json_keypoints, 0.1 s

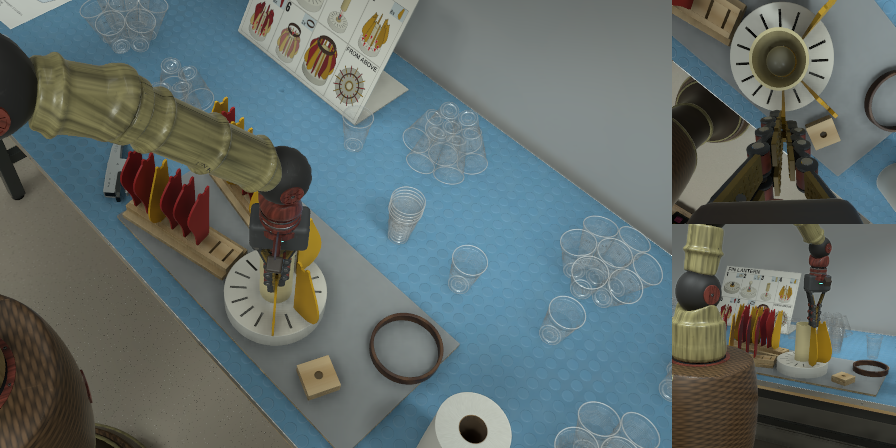R 561 -33 1055, -1 0 -100, 89 -45 -1, 3. Base. Camera 293 -598 2096, 32 49 -81, 90 -44 9
{"arm": {"points": [561.5, -32.9, 1175.5, 550.3, -27.5, 1055.6, 570.9, -37.8, 1055.4]}, "base": [0.0, 0.0, 0.000]}

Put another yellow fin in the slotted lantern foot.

{"arm": {"points": [561.0, -33.5, 1169.9, 551.7, -29.0, 1049.9, 569.6, -37.9, 1049.8]}}
